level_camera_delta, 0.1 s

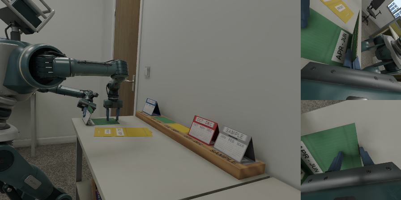R -217 323 1265, 1 100 2, 90 -1 44, 50. L -379 306 1230, 17 48 -86, -82 -41 -40, 1. Base. Camera 340, 1 15 99, 100 -7 0

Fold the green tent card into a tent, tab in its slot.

R492502497499499503499 L503499502500499498499 B500500500
